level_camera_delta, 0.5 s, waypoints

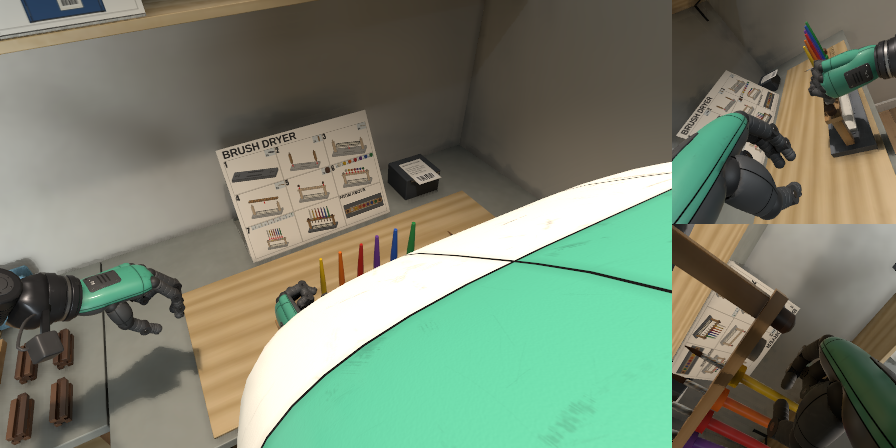R -53 559 456, 53 4 85, -85 -4 53, 5, tips 17 31 107, 19 58 108, 6 45 62, -10 43 56, -22 42 51. L -295 513 369, 22 97 12, -67 24 -70, 22, tips 15 -28 124, 24 -65 125, 7 -65 125, -10 -40 66, -21 -39 60. Base. Camera 763, -3 66 75, 100 5 0

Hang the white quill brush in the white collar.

R514409498500500499504t500498499i499506500m500499512r500499507l500498505 L475500467499501500501t500500500r500499499l501501499 B500500500
